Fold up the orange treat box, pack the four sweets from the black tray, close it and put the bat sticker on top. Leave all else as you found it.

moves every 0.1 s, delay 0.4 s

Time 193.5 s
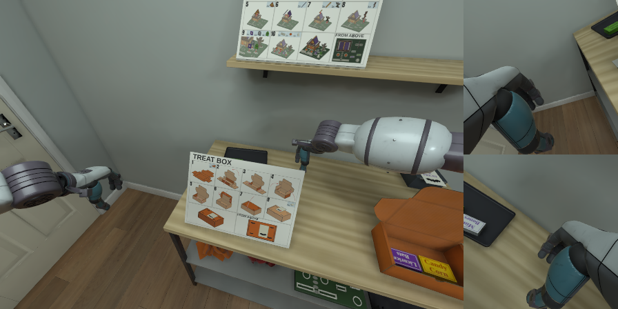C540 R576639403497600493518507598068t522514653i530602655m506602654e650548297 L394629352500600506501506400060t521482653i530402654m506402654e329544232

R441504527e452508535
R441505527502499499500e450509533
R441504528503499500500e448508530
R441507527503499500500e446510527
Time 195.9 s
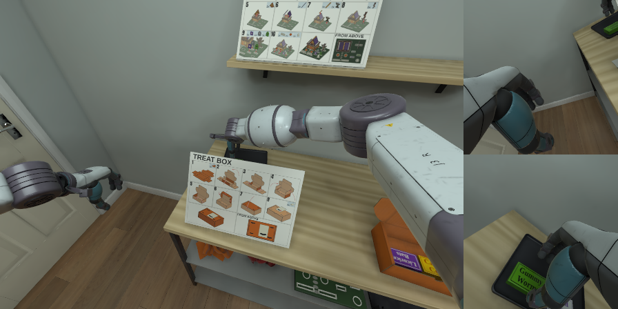C540 R504653438500600500515500599068t522514653i530602655m506602654e580551342 L394630352500600506501506400060t521482653i530402654m506402654e329544232

hold
hold
R500513500500502500500
R500526500500503500500
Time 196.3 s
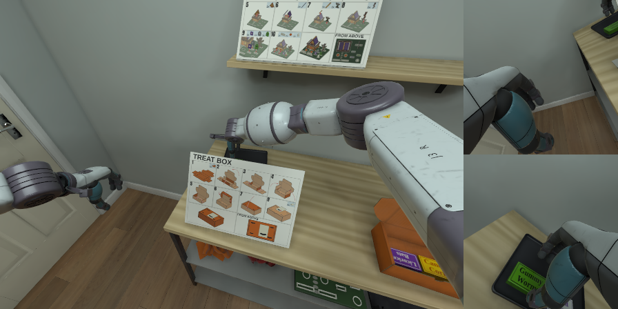C540 R504653438500600500515500599068t522514653i530602655m506602654e577546343 L394630352500600506501506400060t521482653i530402654m506402654e329544232

R500530499500502500500
R500522501501502500500e492512501
R500518500
R500517499
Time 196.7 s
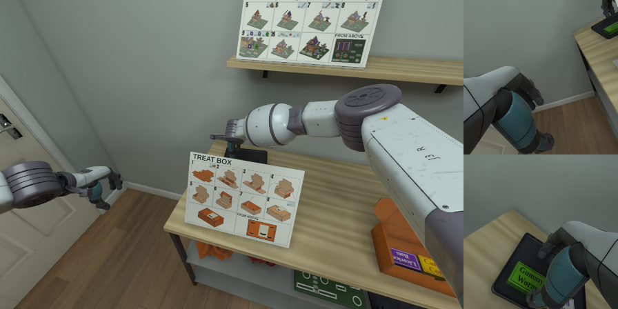C540 R504656438500600500516500599068t522514653i530602655m506602654e577547343 L394630352500600506501506400060t521482653i530402654m506402654e329544232

R500512499
hold
hold
hold
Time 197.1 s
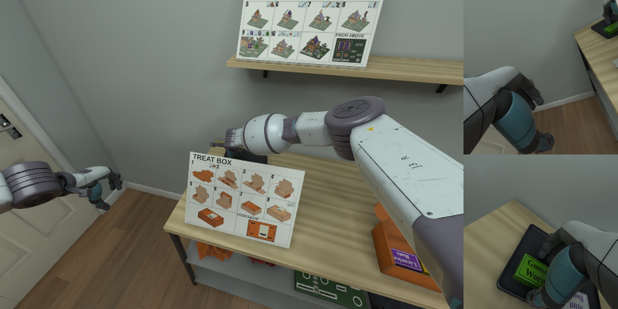C540 R504665438500600500519500598068t521514653i530602655m506602654e573554343 L394629352500600506501506400060t521482653i530402654m506402654e329544232

R501505500t501502501i500499500m500499501
R501499501t501501501i499500500m500500501
R502498503t501508500i500495500m500498500
R502499505t501517498i500490499m500495499
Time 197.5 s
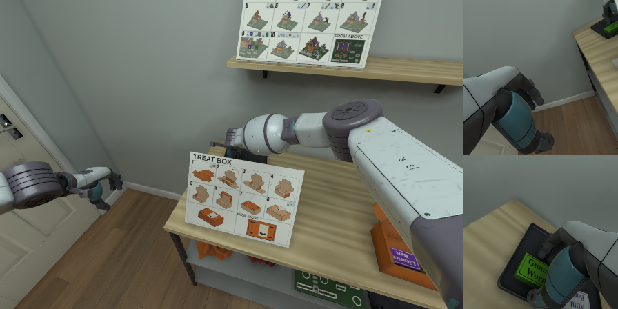C540 R504666439499600498519502598067t521515653i530602655m506602654e573555343 L394630352500600506501506400060t521482653i530402654m506402654e329544233

R501502505t502527496i500484498m500491498
R500504503t500495500i500501500m500498500
R501507501t500488501
R501510500t500486501i500505501m500503501
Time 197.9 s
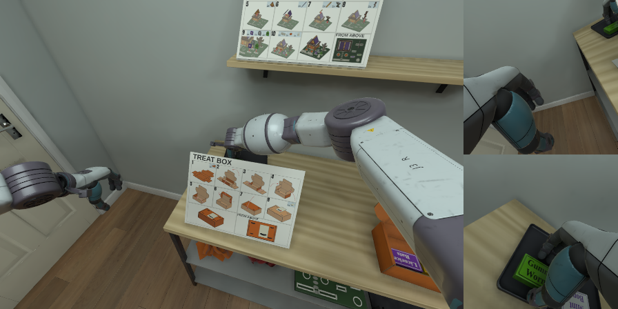C540 R504665438500600499519501598061t522519653i530599655m506601655e574554342 L394630351500600506501506400060t521482653i530402654m506402654e329544232

Rt500494500e496501500
R500502501t500498500i500501500
hold
Rt500501501
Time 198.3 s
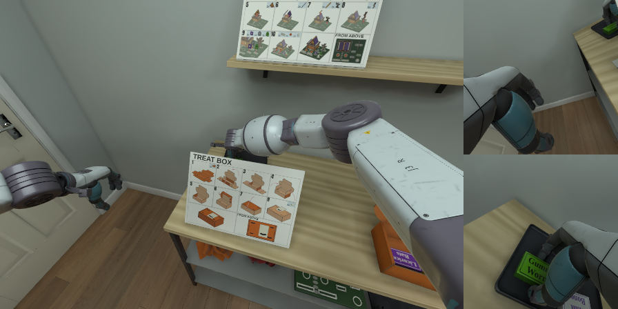C540 R505667440500600500519500598057t522520653i530597655m506597654e572556343 L394629352500600506501506400060t521482653i530402654m506402654e329544232

Rt500503500i500498500m500498500
Rt500506500i500495500m500495500
Rt500505500i500495500m500495500
Rt500505500i500495500m500495500
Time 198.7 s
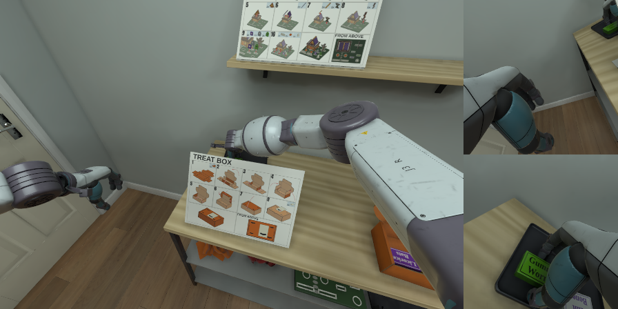C540 R505668440500600500519500598062t521517653i530599655m506599655e571556343 L394630352500600506501506400060t521482653i530402654m506402654e329544232

Rt500505500i500495500m500495500
Ri500494500m500495500
Rt500505500i500494500m500495500
Rt500505500i500494500m500495500
Rt500501500i500499500m500499500
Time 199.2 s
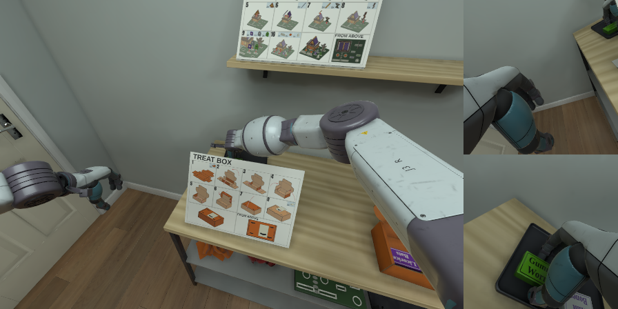C540 R505668440500600500519500598054t521519653i530594655m506594655e571556343 L394630352500600506501506400060t521482653i530402654m506402654e329544232

Rt500505499i500497499m500499499
Rt501510499i500495499m500498499
Rt501513499i500493499m500497499
Rt501512498
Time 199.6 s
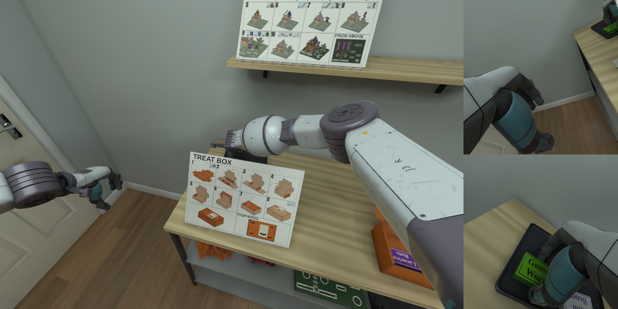C540 R505668440500600500519500598047t521520654i530588655m506588655e571556343 L394630352500600506501506400060t521482653i530402654m506402654e329544232

Rt501513498i500492498m500496499
Rm500495499
hold
hold
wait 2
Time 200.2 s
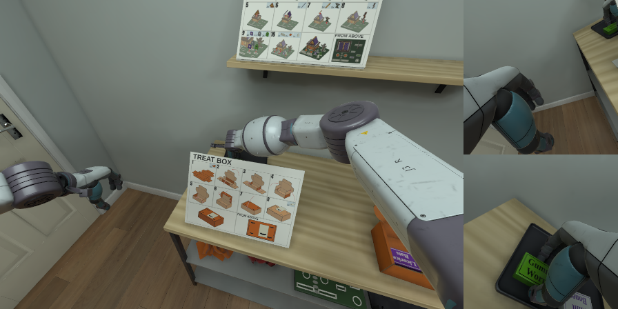C540 R505668440500600500519500598045t521522653i530587655m506588654e571556343 L394630352500600506501506400060t521482653i530402654m506402654e329544232

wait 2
R500490500
R500476500
R500458501e511472501
R502451498e513466500
R510453494499500500500e520467497
R522461489e530471493
